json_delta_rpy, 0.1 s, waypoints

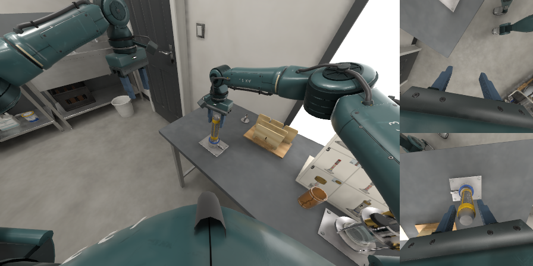R 580 -44 159, 0 -1 -100, 57 82 0, 50. L 541 241 327, 0 0 -100, -94 34 0, 63. Base. Head 3 45. Camera 111 4 551, 71 4 -70, 5 -100 0

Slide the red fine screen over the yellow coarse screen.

{"right": {"position": {"x": 0.6, "y": -10.0, "z": 69.8}, "rotation": {"roll": 0.6, "pitch": 0.1, "yaw": 0.2}}, "left": {"position": {"x": 0.2, "y": -0.8, "z": -0.2}, "rotation": {"roll": -0.1, "pitch": 0.2, "yaw": 0.3}}, "base": {"forward": -0.2, "left": -0.1, "turn_left": 0.0}, "head": {"pan": 0.8, "tilt": -0.5}}
